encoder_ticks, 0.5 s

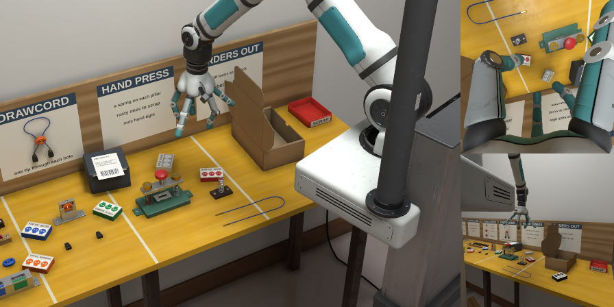R joints -6 42 93 5 44 -4, 640 72 257, 1 6 -100, 99 10 2, 67, tips 0 -49 147, 113 -37 129, 22 31 147, -22 31 147, -113 -37 129. Torso joints 868. Base. Camera -624 1204 1370, 57 -57 -59, -71 -71 0
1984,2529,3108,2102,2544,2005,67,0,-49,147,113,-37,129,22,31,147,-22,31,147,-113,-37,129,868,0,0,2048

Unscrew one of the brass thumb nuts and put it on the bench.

1916,2666,3022,2138,2482,2349,39,0,-28,147,113,-37,129,15,22,146,-15,22,146,-113,-37,129,868,0,0,2048
